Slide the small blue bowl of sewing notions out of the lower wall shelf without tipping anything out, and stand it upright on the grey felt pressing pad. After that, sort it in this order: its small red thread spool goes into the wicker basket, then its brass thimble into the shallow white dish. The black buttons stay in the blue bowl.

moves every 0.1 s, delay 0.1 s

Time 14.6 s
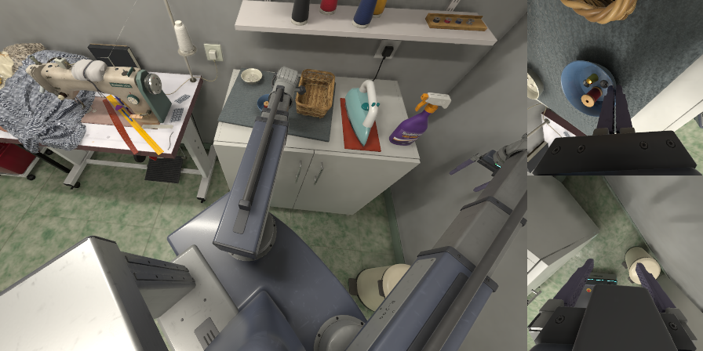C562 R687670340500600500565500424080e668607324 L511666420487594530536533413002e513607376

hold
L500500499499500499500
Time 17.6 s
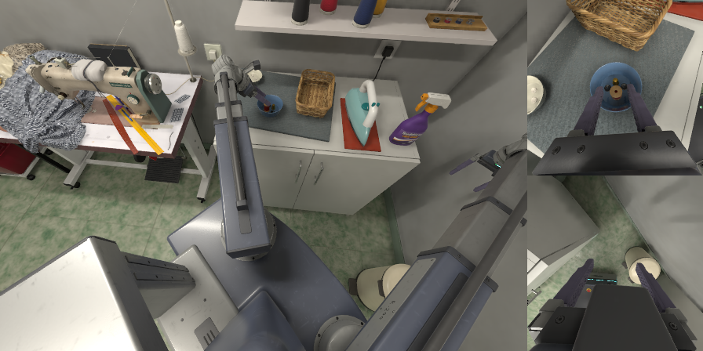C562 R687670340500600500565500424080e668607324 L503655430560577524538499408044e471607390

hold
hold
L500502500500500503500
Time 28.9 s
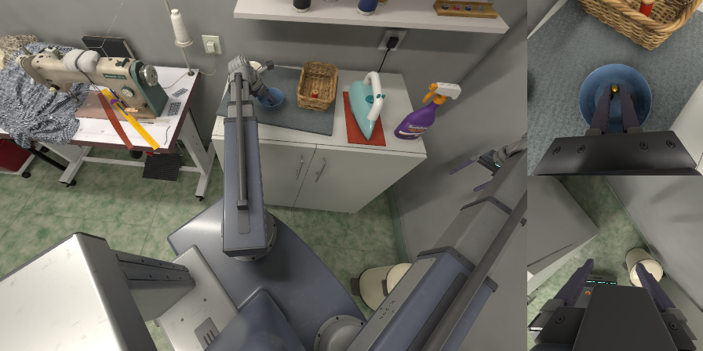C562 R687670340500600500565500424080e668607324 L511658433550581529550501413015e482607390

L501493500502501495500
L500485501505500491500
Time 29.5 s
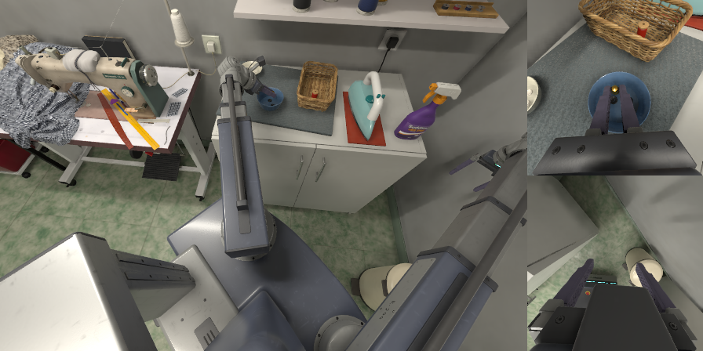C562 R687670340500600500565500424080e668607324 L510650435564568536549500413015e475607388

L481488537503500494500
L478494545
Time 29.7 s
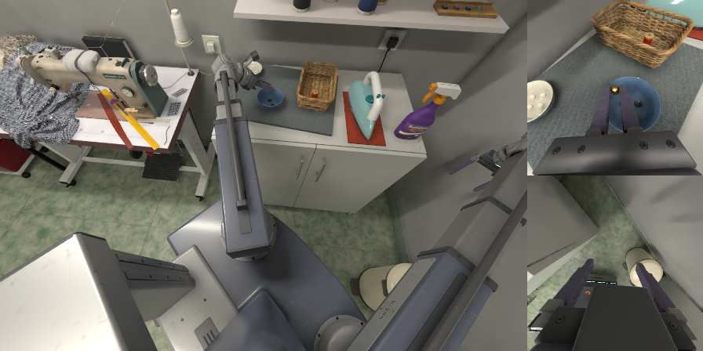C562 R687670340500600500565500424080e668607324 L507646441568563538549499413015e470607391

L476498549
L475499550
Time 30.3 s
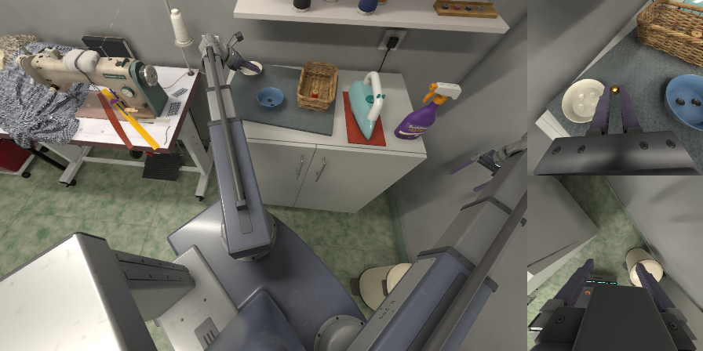C562 R687670340500600500565500424080e668607324 L493646468568562538549499413015e457607420

L481508537498500505500
L487507525498500505500
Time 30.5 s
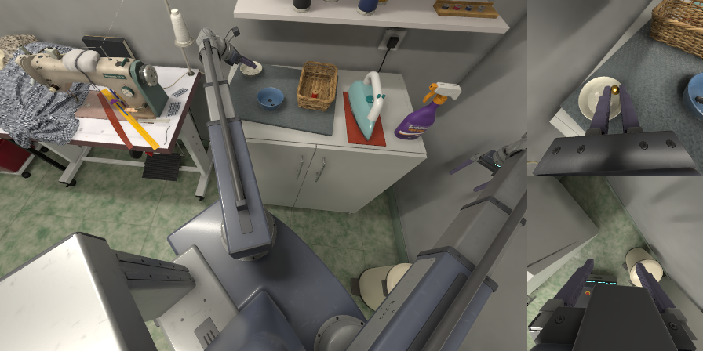C562 R687670340500600500565500424080e668607324 L488647477567564537549499413015e453607430

L492505515499499504500
L496502507499499502500
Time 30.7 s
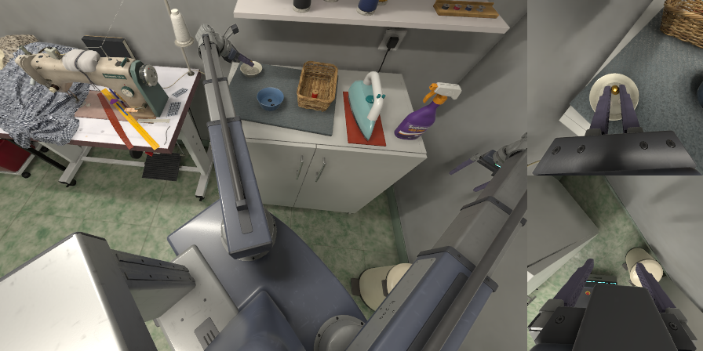C562 R687670340500600500565500424080e668607324 L485650484565568535549499413015e451607436

hold
L500499500
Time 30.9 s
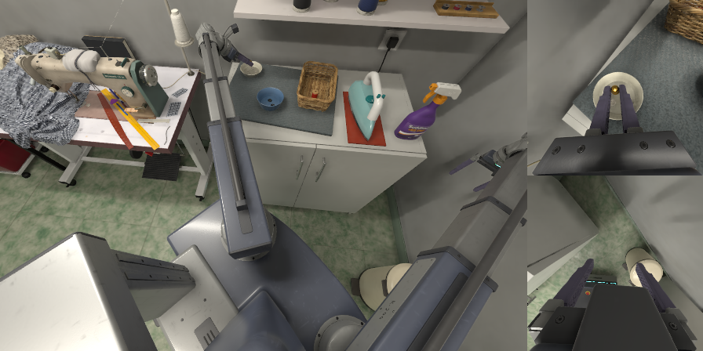C562 R687670340500600500565500424080e668607324 L484650485564568536549500413015e451607438

hold
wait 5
L501503498499501503500
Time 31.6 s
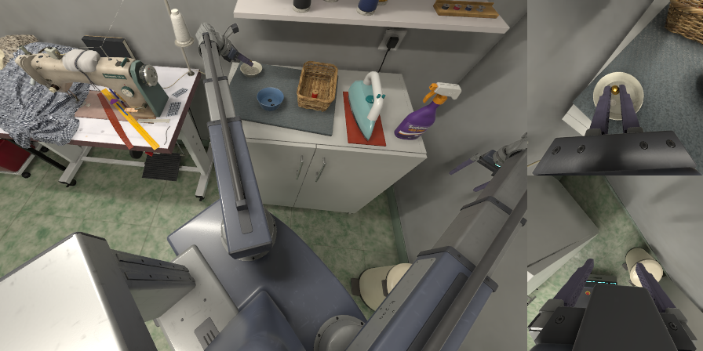C562 R687670340500600500565500424080e668607324 L484650485563569535549499413015e451607439

L501509497497501506500
L502514497495500509500
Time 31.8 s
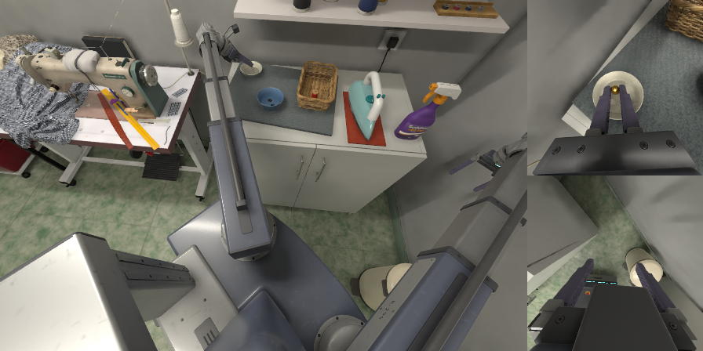C562 R687670340500600500565500424080e668607324 L484651485562570534549500413015e451607439

L501516498495500511500
L501512498496500509500
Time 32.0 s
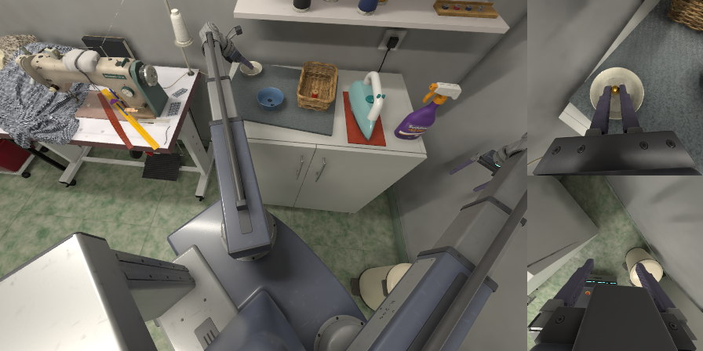C562 R687670340500600500565500424080e668607324 L485654485557576532549500413015e454607440

L500507499497500506517
L500503499
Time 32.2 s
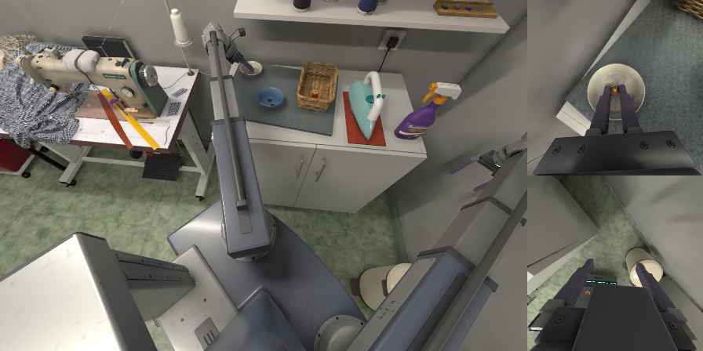C562 R687670340500600500565500424080e668607324 L485657484553580530549500413015e457607441

hold
L500499499500500501500
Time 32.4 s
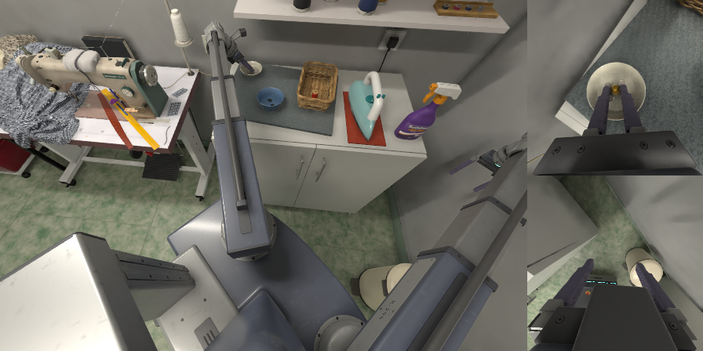C562 R687670340500600500565500424080e668607324 L485658485551581529549500413024e458607442

hold
hold
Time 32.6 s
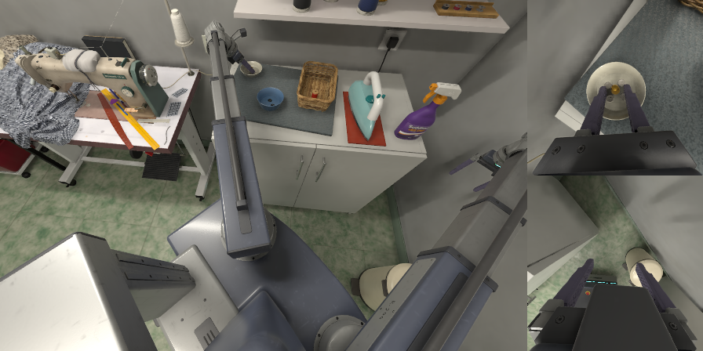C562 R687670340500600500565500424080e668607324 L485658485551581529549500413032e458607442

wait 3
L500495499501500498500
L500491499502500495500
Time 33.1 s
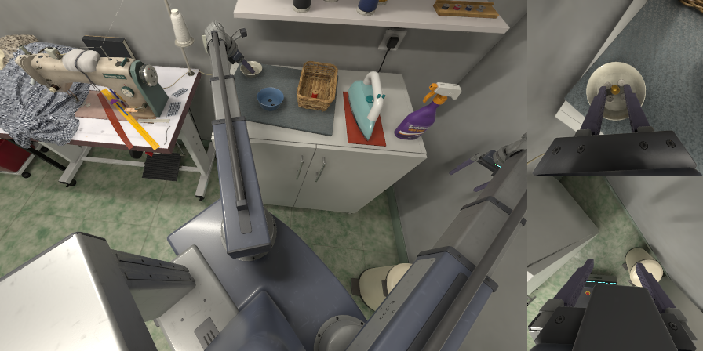C562 R687670340500600500565500424080e668607324 L485658485551581529549500413032e458607442

L500485498505500491500
L500479497507500488540
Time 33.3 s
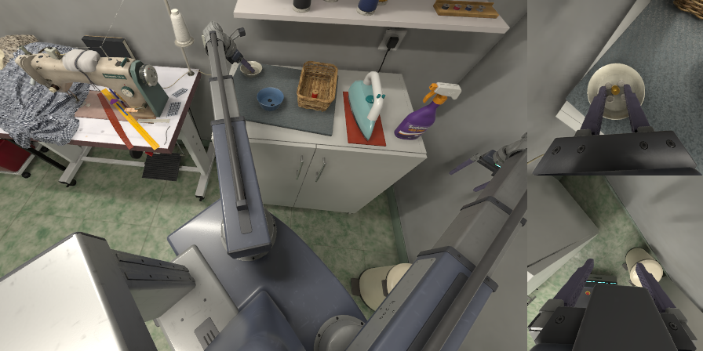C562 R687670340500600500565500424080e668607324 L485656484555578530549500413032e457607441

L499473493508500485540
L499470488508501484540
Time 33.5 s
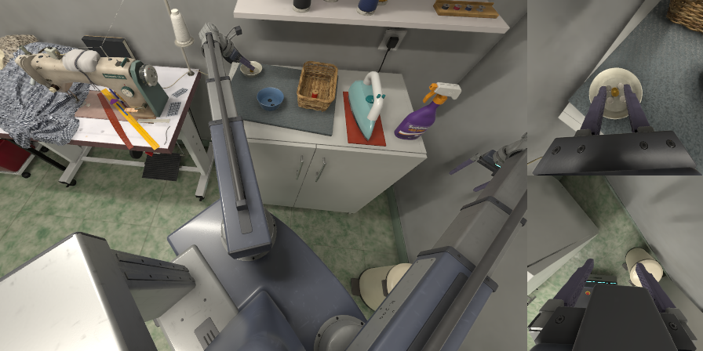C562 R687670340500600500565500424080e668607324 L485652484561571534549500413032e454607439

L499469483508503484540
L499470481508503486540
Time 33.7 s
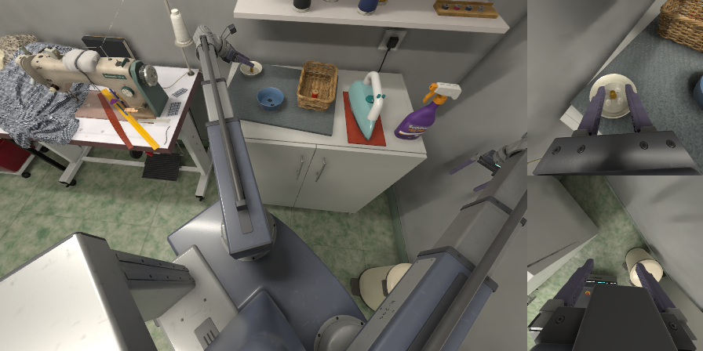C562 R687670340500600500565500424080e668607324 L484646481569562537548500412042e449607435

L498476484506503489534
L499483489504502493500
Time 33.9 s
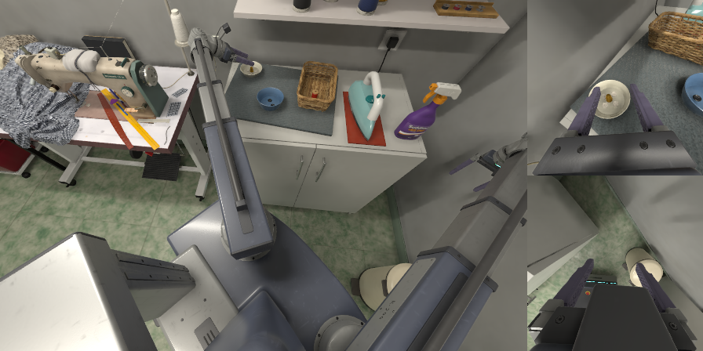C562 R687670340500600500565500424080e668607324 L484641478575554539546500411060e446607430

L500490495502501496500
hold
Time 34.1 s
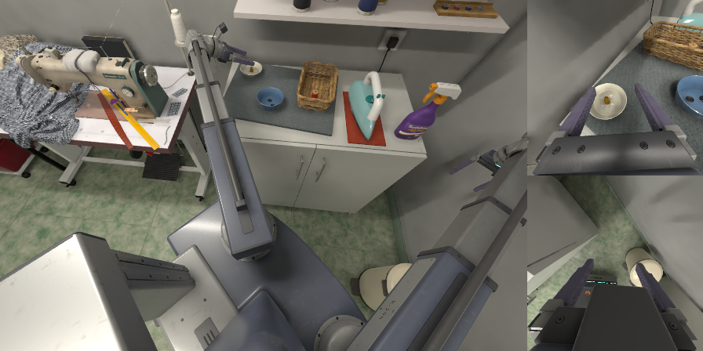C562 R687670340500600500565500424080e668607324 L484638476578550539545500411078e444607428

hold
hold
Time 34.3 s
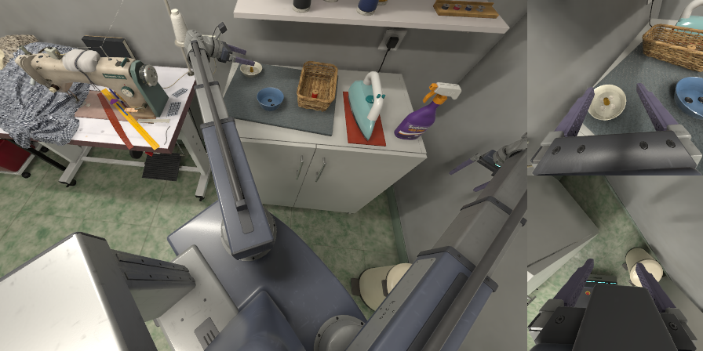C562 R687670340500600500565500424080e668607324 L484638476578549539545500411080e443607427

hold
hold
